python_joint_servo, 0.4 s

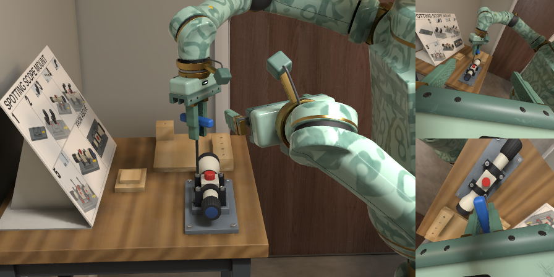R joints 114 20 -104 89 -103 98 -107, 501 -71 156, -3 2 -100, 61 79 0, 15. L joints 20 63 18 113 -68 90 -67, 396 285 327, 19 -96 -18, -97 -21 10, 110. Torso joints 320. Base. Camera 510 1241 666, -2 -93 -37, -100 3 -1
right.servo_j([1.986, 0.357, -1.818, 1.549, -1.790, 1.711, -1.871])
right.gripper.move(0.015)
left.servo_j([0.352, 1.101, 0.316, 1.976, -1.194, 1.568, -1.169])
left.gripper.move(0.110)
torso.move(0.320)
base.move(0.000, 0.000, 0.000)

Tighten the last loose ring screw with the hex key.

right.servo_j([1.968, 0.364, -1.809, 1.558, -1.808, 1.703, -1.673])
right.gripper.move(0.000)
